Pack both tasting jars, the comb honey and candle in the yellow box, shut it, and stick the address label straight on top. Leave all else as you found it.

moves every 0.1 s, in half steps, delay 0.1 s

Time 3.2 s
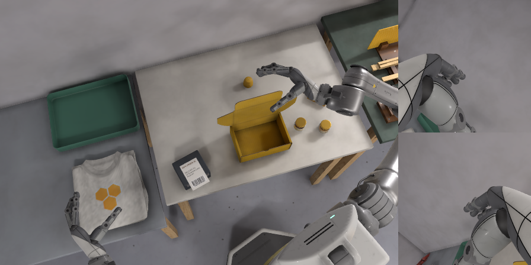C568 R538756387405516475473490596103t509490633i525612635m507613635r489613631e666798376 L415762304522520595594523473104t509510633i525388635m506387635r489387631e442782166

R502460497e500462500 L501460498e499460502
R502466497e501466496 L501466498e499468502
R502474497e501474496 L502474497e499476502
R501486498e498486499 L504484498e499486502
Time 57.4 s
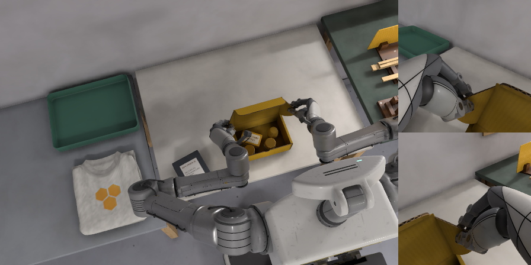C568 R571845411442572537555502583000t518544634i525559635m507558634r489546560e673816381 L511845395532572562590499456000t517456634i526442636m507443635r489454561e438819318

R466504473508504502500t500515494i498490496m499493497e451570467 L541502492508496502500t501484494m499506497e559568495
R464504478508500502500t500515494i499490496m499494497e457562466 L540504498508500502500t501484494i498511496m499505498e556558492
R463504482506500501500t500516494e458554469 L538504504506500501500t501484494m499504498e552550491
R464504489503498503500t502517494i499487496e465540475 L533504508t501483493e543538494
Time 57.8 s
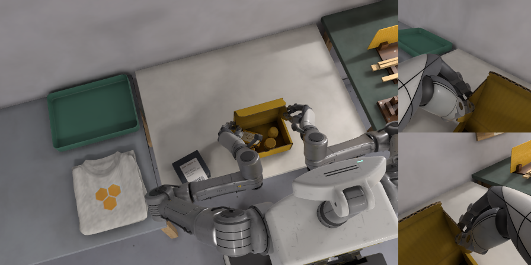C568 R567845406444570544560498580001t517543634i525564636m506558635r489547560e663831374 L517845393527570567592502461001t517458634i526438637m507443634r489453560e450833317

R467504493t501512496i499488497m500494498e475526483 L530504512502506499500t501487495i498512496e532526498
R472504495t500504499i500494499m500496499e487512495 L526504511t500496499i499506499m500503499
Rt500499500i500496499m500497499e496502501 Lt500501500i500503499m500502499
Rt500499499i500495498m500497498 Lt500501500m500502499
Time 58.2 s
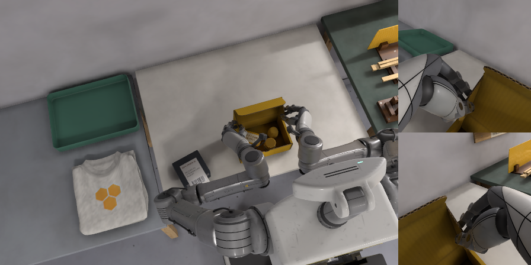C568 R564845405445569547562497578008t517542635i525571638m507562637r489547560e657838370 L520845394525569568593503463007t517459635i525431638m507440636r489453560e457839316

Rt500500499i500494498m500498498 Lt500500499i500505498
Ri500494498 Lm500500499
R492504500t500500499i500495498m500501499 Lt500500499i500505498m500498499
Rt499495499i500496498m500506499r500499503 L505504503t500503499i500503497m500493499r500502503
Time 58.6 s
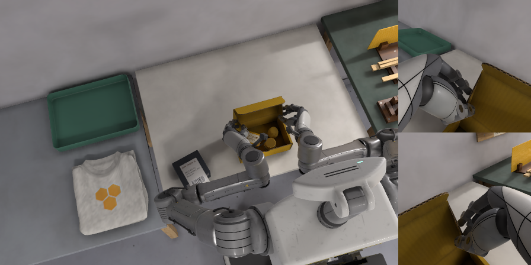C568 R563845405443569546561498579012t517539634i525574638m507561635r489547560e657838370 L520845394527569568592503461012t516462635i525428638m507441635r489453560e457839316

Rt498490499i500498497m500511499r500497506 Lt499507499i500502497m500490500r500503507
Rt498489499m500509500r500497507 Lt498510499i500501497m500490501r500503507
Rt499493500i500497498m500505501r500498507 Lt499509499i500502497r500501506
Rt500499501 Lt500503500r500500504
